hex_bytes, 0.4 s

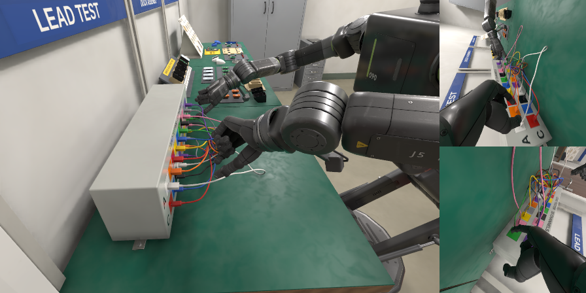R -99 364 836, -91 35 23, -17 18 -97, 40, tips 15 22 124, 36 114 119, 6 40 64, -10 37 59, -22 37 55. L -5 291 359, -67 74 -2, 3 0 -100, 14, tips 15 -26 124, 15 -68 125, 6 -44 74, -10 -40 66, -21 -39 60. Base. Camera 431, -1 56 83, 100 2 0

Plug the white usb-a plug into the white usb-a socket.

8258107EC80080080098E800800800800800800800800800800800800800800800800800800800800800D8C800800800800800800800800800800800800800800800800800800
